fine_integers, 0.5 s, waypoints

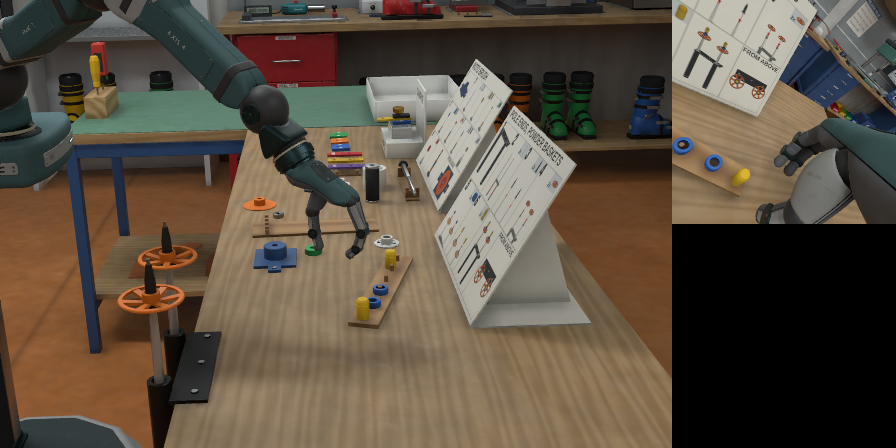R 672 -354 134, -1 -1 -100, 87 -50 -1, 44, tips 15 18 124, 24 76 125, 6 77 125. Base. Camera 644 -1673 631, 2 94 -33, 100 -3 -2
67168,-35360,13394,27202,15673,-237,4382,1478,1756,12434,2419,7607,12527,641,7669,12547,0,0,0

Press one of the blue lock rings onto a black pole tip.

74891,-25842,9832,25995,17708,-38,4405,1486,1731,12435,2417,7615,12525,638,7676,12542,3,-1,2
